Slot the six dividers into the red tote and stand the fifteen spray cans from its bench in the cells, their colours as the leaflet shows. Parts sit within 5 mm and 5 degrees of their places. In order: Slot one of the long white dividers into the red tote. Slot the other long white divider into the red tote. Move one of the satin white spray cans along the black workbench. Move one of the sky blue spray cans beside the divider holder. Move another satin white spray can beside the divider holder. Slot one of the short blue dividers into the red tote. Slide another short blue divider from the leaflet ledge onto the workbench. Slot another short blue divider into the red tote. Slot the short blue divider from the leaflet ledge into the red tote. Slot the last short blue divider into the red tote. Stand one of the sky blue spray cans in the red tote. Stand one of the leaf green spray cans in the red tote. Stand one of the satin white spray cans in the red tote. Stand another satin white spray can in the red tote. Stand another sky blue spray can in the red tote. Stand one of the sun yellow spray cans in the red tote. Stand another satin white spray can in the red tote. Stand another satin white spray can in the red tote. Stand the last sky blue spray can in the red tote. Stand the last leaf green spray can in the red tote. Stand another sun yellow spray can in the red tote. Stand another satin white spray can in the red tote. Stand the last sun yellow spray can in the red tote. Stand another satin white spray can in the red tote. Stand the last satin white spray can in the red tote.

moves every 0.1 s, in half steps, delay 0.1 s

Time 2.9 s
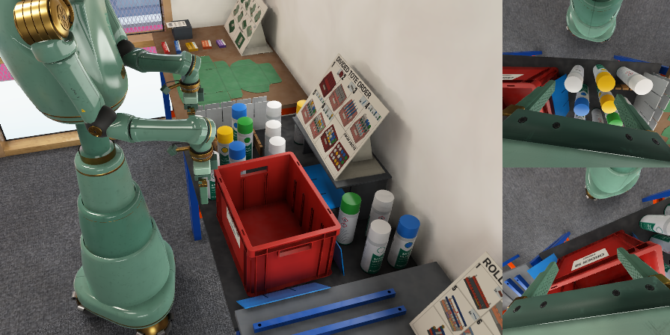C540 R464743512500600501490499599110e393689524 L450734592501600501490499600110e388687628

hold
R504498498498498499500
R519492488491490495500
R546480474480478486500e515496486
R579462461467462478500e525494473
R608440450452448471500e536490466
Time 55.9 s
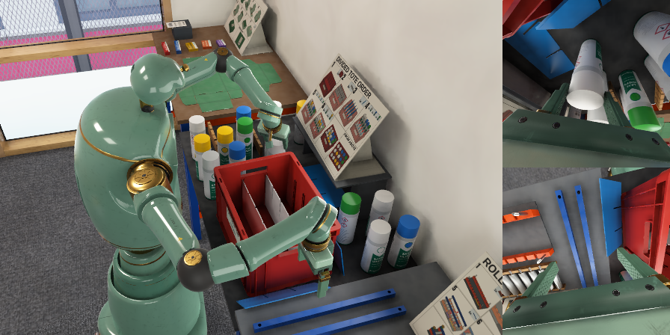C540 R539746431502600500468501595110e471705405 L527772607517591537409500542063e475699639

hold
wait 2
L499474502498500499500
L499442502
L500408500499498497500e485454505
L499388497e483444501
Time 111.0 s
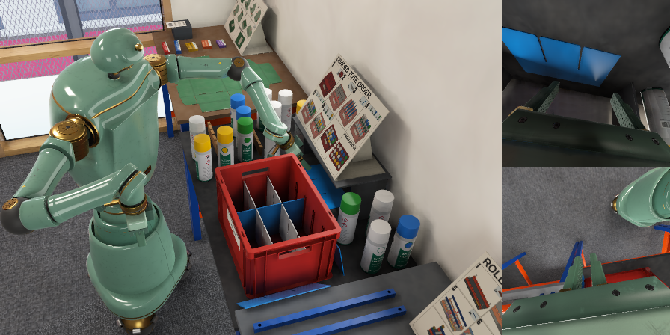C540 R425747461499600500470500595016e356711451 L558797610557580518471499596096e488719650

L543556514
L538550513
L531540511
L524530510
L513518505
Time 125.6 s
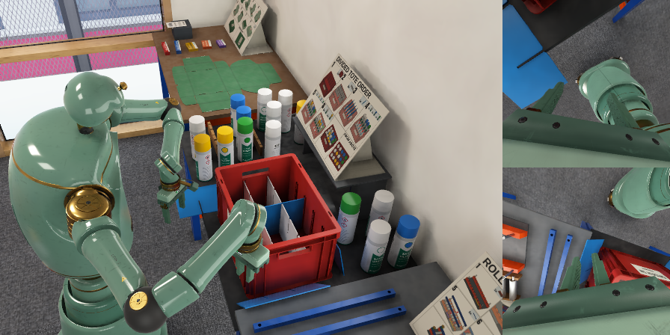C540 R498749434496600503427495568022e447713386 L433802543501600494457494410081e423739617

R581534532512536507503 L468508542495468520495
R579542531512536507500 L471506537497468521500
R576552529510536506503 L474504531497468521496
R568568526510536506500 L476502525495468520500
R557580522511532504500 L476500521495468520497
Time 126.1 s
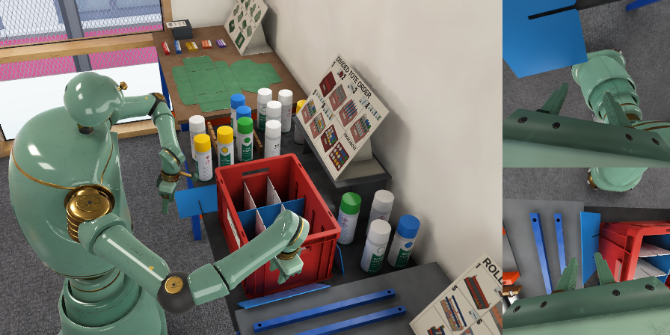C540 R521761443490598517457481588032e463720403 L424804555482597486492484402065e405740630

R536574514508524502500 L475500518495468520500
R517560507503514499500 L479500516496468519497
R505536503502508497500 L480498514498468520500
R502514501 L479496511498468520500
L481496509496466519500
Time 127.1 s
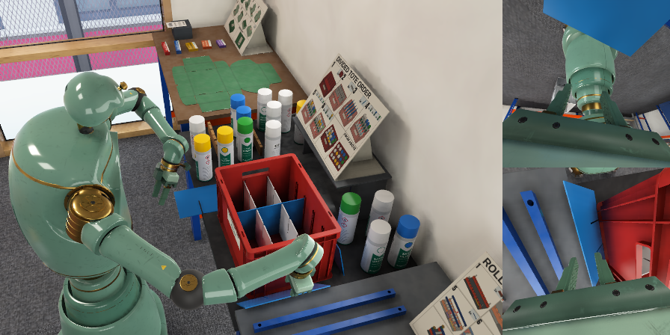C540 R528777445492597524472475593032e464726407 L414804562465586462553485417054e388740637

L483496509495468520500
L483496509495468520497
L486496508495468520500
L488496509495468520497
L490494508495470520500
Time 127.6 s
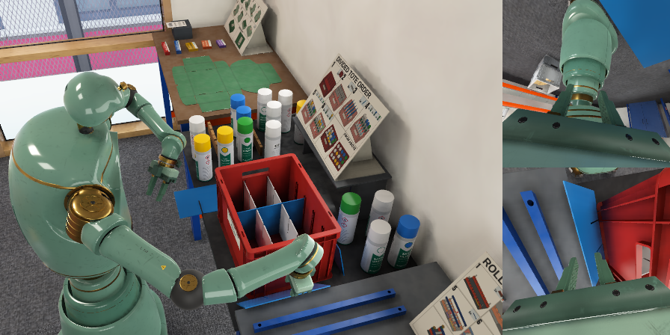C540 R528777445492597524472475593032e464726407 L409803565464576446580495440043e377737640

L490494508496470523497
L491494507494470522500
L493496508493470524497
L497494505493470524500
L501494505493472524500
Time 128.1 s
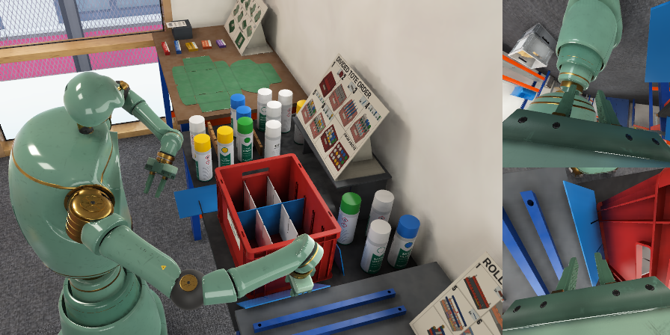C540 R528777445492597524472475593032e464726407 L407801567466565433593512465037e372734641

L501494505490474524500
L502496508489474526496
L503498506489474526500
L505500508489474526500
L507500509489474526500
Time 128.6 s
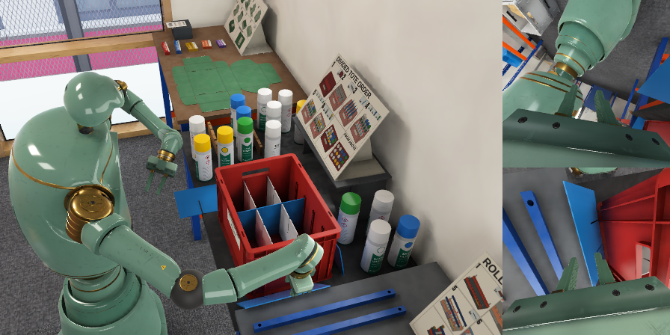C540 R528777445492597524472475593032e464726407 L408800569471551419594532486033e369735641

L507500509489476526500
L507500509487476525500
L508500510486476527500
L508502510486476527500
L510502511487476525500
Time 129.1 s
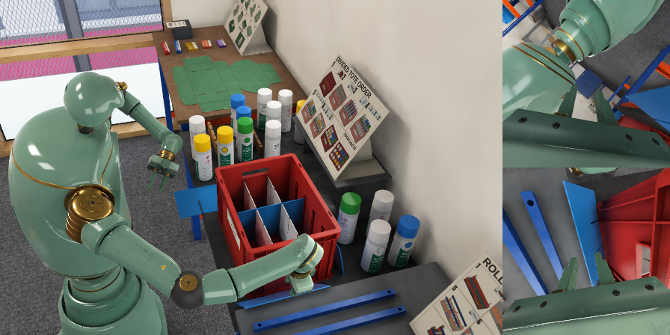C540 R528777445492597524472475593032e464726407 L410800571480535409584555502033e368737640

L510502511489476526500
L510502511488476528500
L510504511486476527500
L512504512486476527500
L511504513486476527500
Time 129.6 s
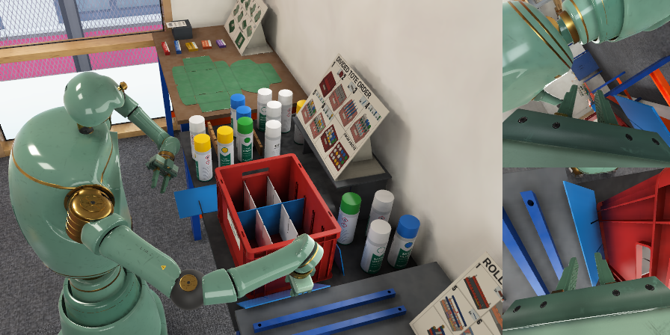C540 R528777445492597524472475593032e464726407 L413801574494521402565575512033e367739639

L511506516487476525500
L512506519487476525500e501504498
L513508522486476527500
L515510525486476527500
L514512527486476527500
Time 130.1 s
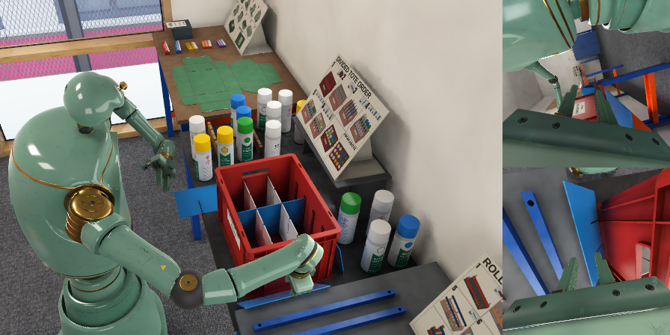C540 R528777445492597523472475593032e464726407 L417803579511511401544589514033e366740638

L516514535486476527500
L518518543486476527500
L520526556487476525500
L524532565486474524500
L530538564486476524500
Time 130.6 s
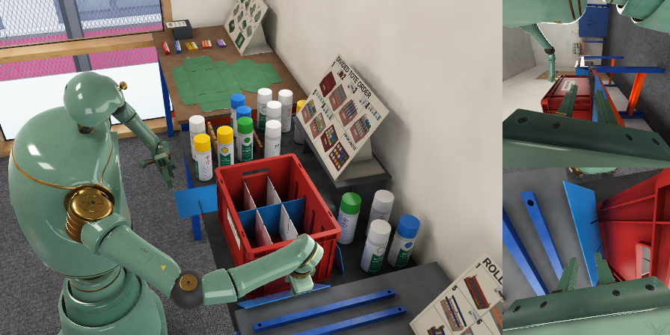C540 R528777445492597524472475593032e464726407 L422809592533503406515599509033e367747636

L530540551487480522500
L530532516492486514500
L525524482
L513512478
hold
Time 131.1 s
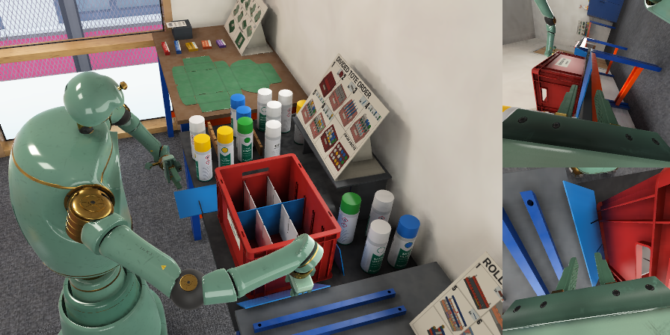C540 R528777446492597523472475593032e464726407 L429817598545501411501600501033e371754631

hold
hold
R495518504
R492536509 L500500500
R491544511499498502500
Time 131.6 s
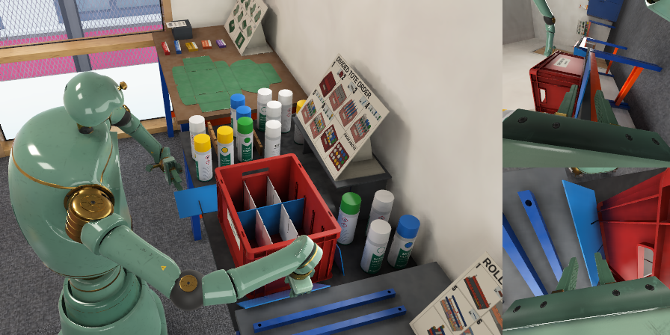C540 R528780446492597523472475593032e464727407 L430817597545501411501600502033e371755631

R494544510
R495534509
R497522505
R496514502
R499512502
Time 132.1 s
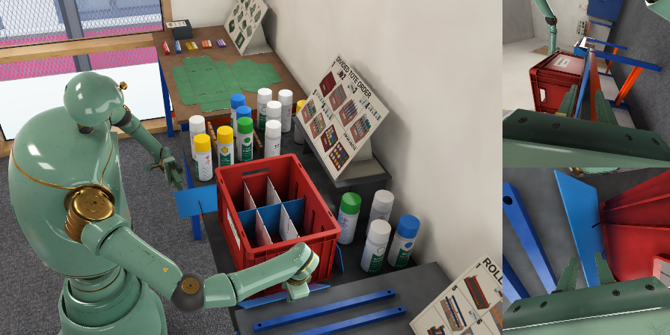C540 R526789448491597523471475593032e464732409 L430817597545501411501600502033e371755631

R499506502
hold
R497494505
R495490513
R493486519
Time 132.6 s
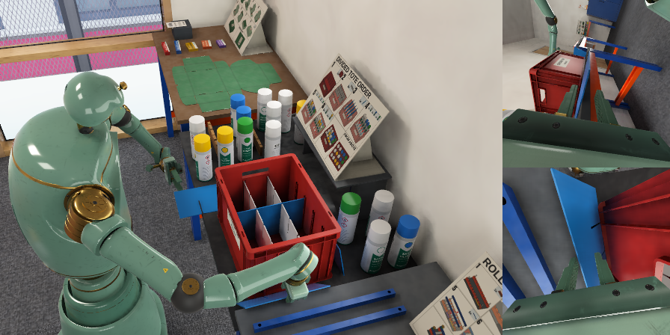C540 R526790450491597523471475593032e464732409 L430817597545501411501600502033e371755631

R492486521
R491486523
R493488524502500501492
R493494519508500502500
R495500513514500504492
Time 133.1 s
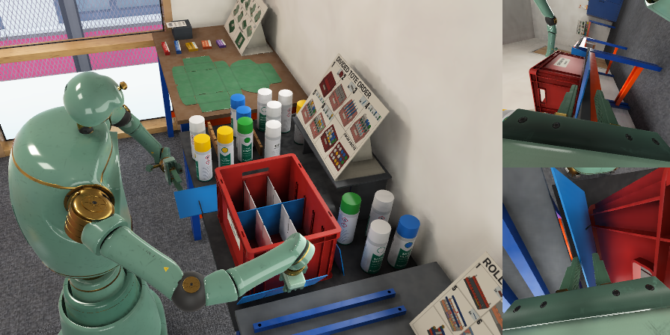C540 R524787456491596525472473592024e464731410 L430817597545501411501600502033e371755631

R497508505519500504500
R499510502516500505500
R500506500510500503500
hold
hold
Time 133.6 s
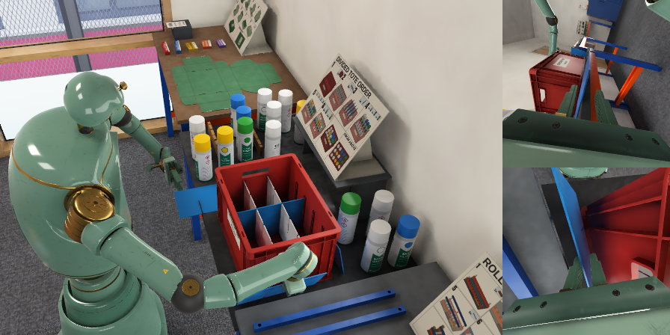C540 R524788457487593535473462589015e464733410 L430817597545501411501600502033e371755631

R498498499500500500484
hold
R500500500
R500500500
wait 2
R499484502492500498500
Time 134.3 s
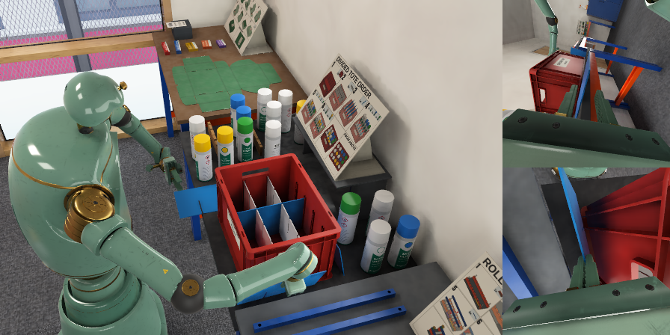C540 R524788457488593536472462588002e463733410 L430817597545501411501600502033e371755631

R500464500485502494500
R503432488489502496500
R506406474
R510394467
R509394468
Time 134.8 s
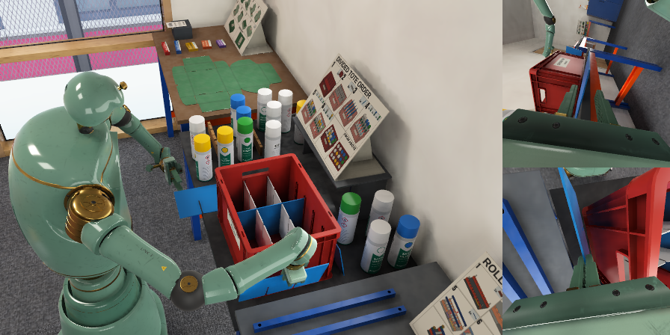C540 R525775454491595529472470591002e464727407 L430817597545501411501600502033e371755631

R508392475496502500500
R506390482494504499500
R502390492492506498500
R500390500489506498500
R500398523488508497500
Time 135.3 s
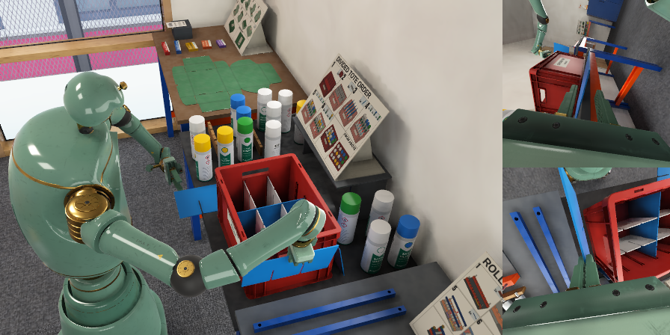C540 R527743448493597524475475594002e467708409 L430817597545501411501600502033e371755631

R501410549486510496500
R500434574483510497500
R498456594485510498500
R497478603486510496500
R498488606488508497500
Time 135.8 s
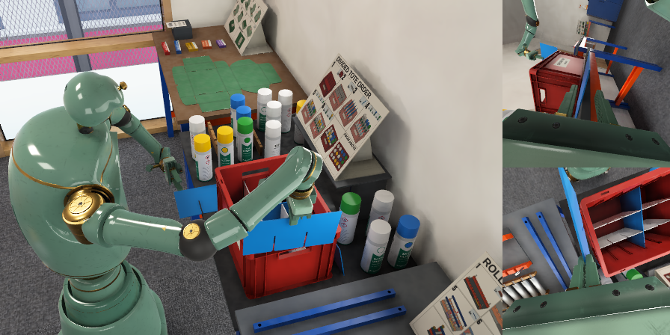C540 R527725463496599512483488598002e471696421 L430817597545501411501600502033e371755631

R497492603488508497500
R498494598489508496500
R496494577490506497500
R498496550494504499500
R500500523
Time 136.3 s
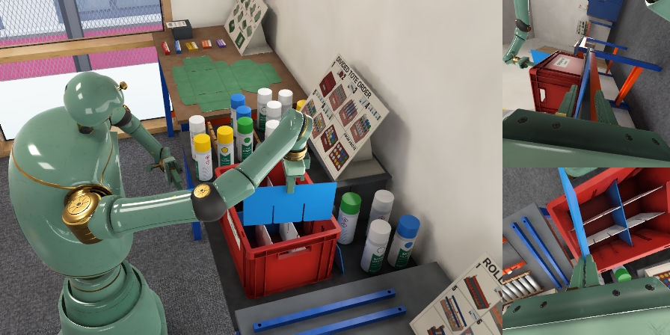C540 R527723490499600499490501600002e475689446 L430817597545501411501600502033e371755631

R499502506
hold
hold
hold
R497510501
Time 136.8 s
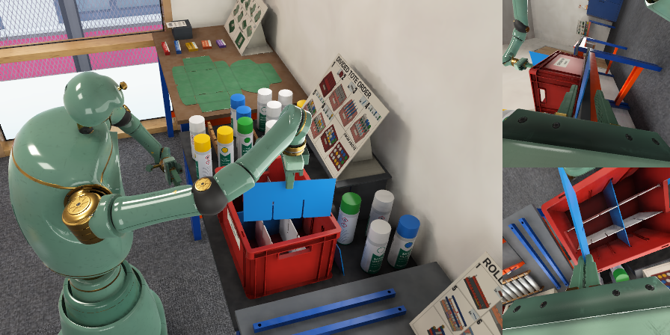C540 R527724492499600499491501600002e475689447 L430817597545501411501600502033e371755631

R494520503503498499500
R495526501
R497528501500498500500
R500526500500490500500
R500526500500482500500e504528493
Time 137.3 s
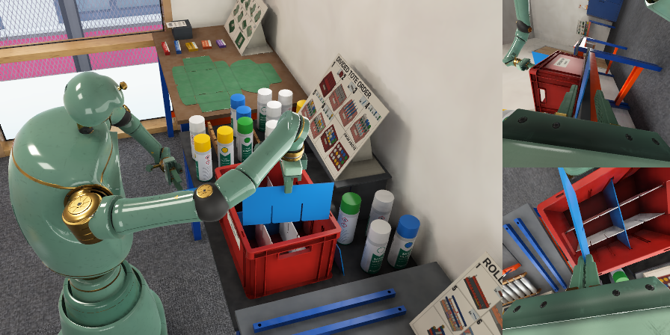C540 R526730493500600500489500599002e476694444 L430817597545501411501600502033e371755631

R499526497500480500500e506528494
R498526499500480500500e505526496
R497526501500484500500
R498526499500488500500
R498530499500492500500
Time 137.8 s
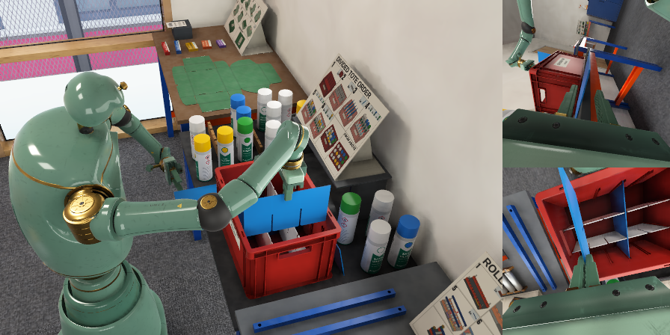C540 R526737493500600500472500596002e477701442 L430817597545501411501600502033e371755631

R500530500
R498530499
R498530499
R498534499
R500538500
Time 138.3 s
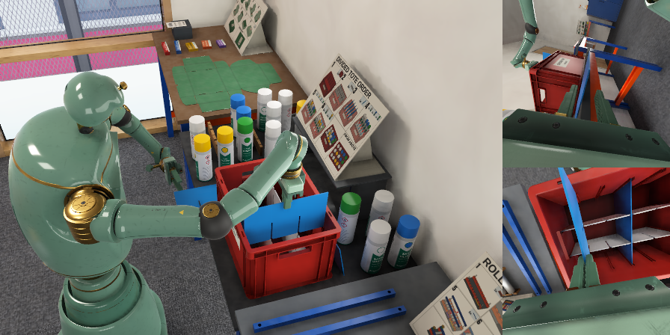C540 R526746493500600500470500595002e477706441 L430817597545501411501600502033e371755631

R500556500
R498572499
R498582499
R500584500
R498584499
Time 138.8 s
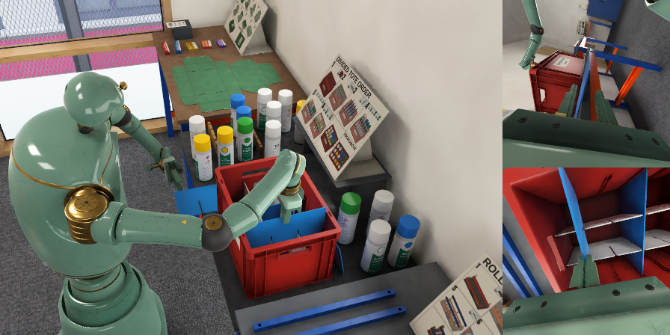C540 R526762493499600500470500595002e477715440 L430817597545501411501600502033e371755631

R498580499
R498564499
R500546500
R500530500
R498518499
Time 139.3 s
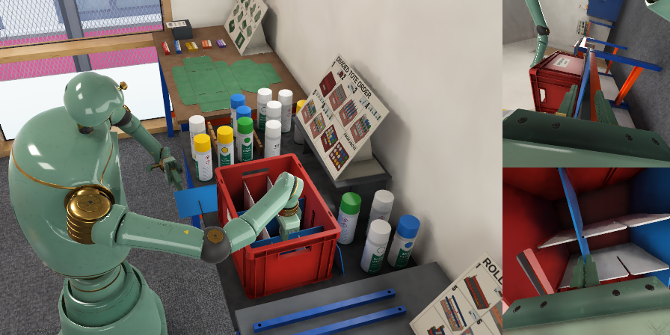C540 R526782493499600500470500595002e476727440 L430817597545501411501600502033e371755631

R497510501
hold
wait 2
R500500500500500500500
hold
hold
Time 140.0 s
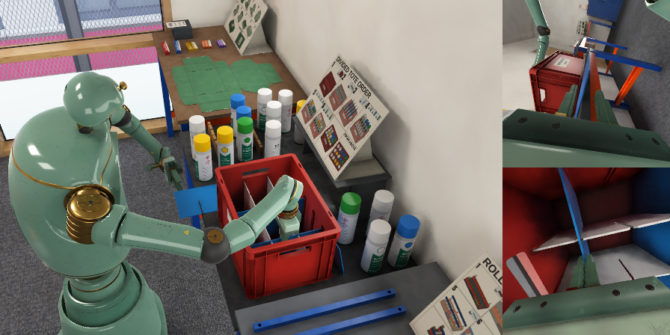C540 R526783493499600499470500595002e476727441 L430817597545501411501600502033e371755631

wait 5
R500500500500500500514
hold
hold
R498498499
R498492499 L500498496
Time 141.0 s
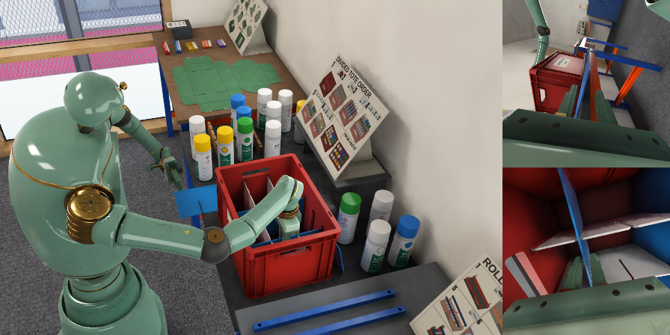C540 R526783493499600499470500595016e476727441 L430817597545501411501600502033e371755631

R498472499 L509498480499498502500
R498448496 L519498465
R494422487501500498500 L521496457
R486410476 L520496458
R472416453 L517498464
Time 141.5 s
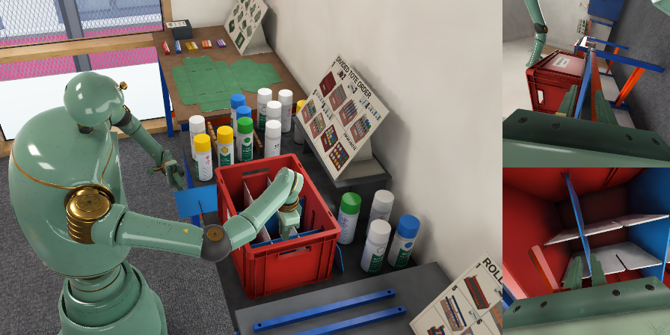C540 R525770491500600500470500595016e476719436 L434817589546501411500600501033e371755631

R460432434 L514500473500498500467
R454446421 L506498485
R450458415 L501498494500500500500
R448466411
R447474408
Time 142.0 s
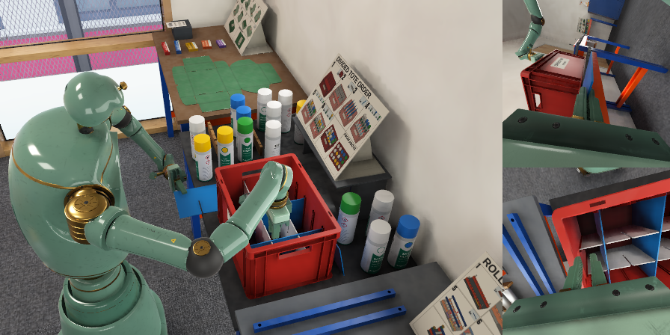C540 R515756475501600500470500595016e471712417 L436817584546501411500600501002e372756630

R447478408
R446480407
R446484407
R448486407
R447486408
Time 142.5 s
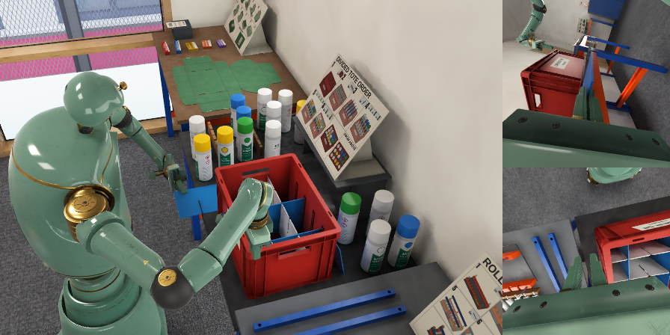C540 R500749448500600500469500595016e452709391 L436817584546501411500600501002e372756630

R449486414
R460490430
R473492451
R486496476
hold
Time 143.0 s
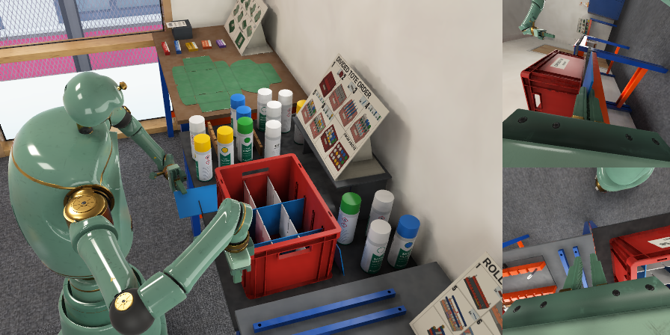C540 R489746430500600500470500595016e438708381 L436817584546501411500600501002e372756630

hold
hold
L499478502498500499500
L497454501499500497500
L496430500502502492500
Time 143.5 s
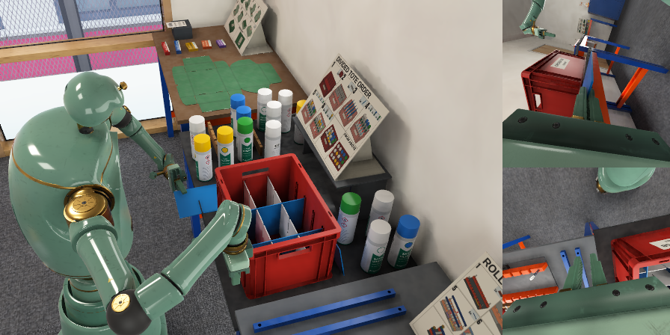C540 R489747430499600500470500595016e438708381 L436814585546500411501600501002e370752632

L494410499505502484500
L492396498506500478500
L489388498506500474500
L489386498507502472500
L492386493507502472500
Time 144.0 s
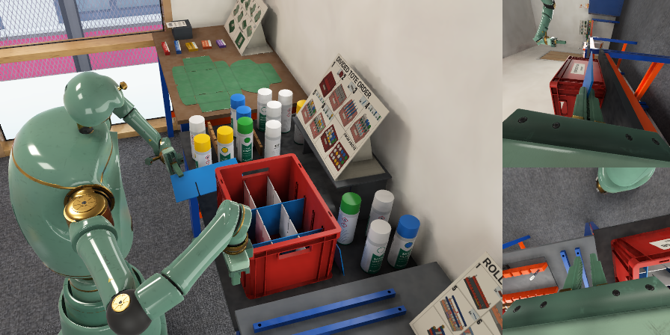C540 R489747430499600500470500595016e438708381 L434788584546498411518598507002e362733641

L501388482508506470500
L511392469509512468500
L521408457511518469500
L530424446515522471500
L535438437515526474500
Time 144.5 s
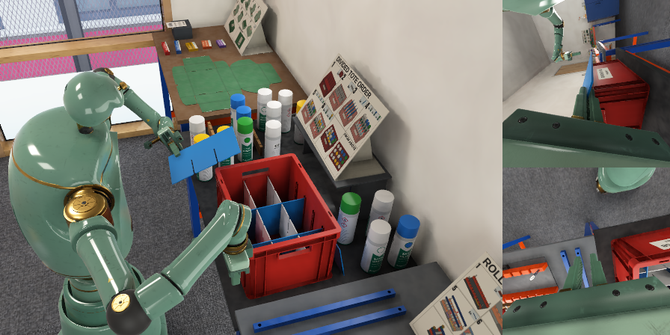C540 R489747430499600500470500595016e438708381 L436763577537496407542590512002e360722643

L539448435514526476500
L541454434513526478500
L541456434516526477500
L539458437516526477500
L536460442516526477500
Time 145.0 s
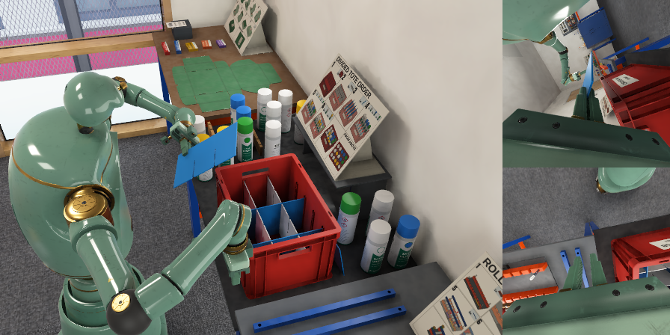C540 R489747430500600500470500595016e438708381 L448748558510505401566574510002e379734640

L532464449516526477500
L529466459516526477500
L525470466513526478500
L523474469513526478500
L521476473514526476500
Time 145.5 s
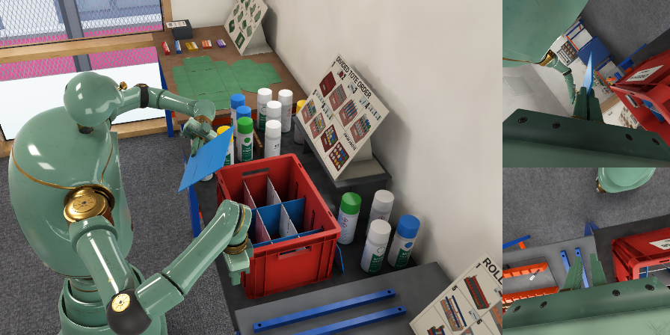C540 R489747430500600500470500595016e438708381 L455740547490518402580559502002e398735635

L519478479515526474500
L519478483514526476500
L518480485516526477500
L518480485516526477500
L520480486514526476500
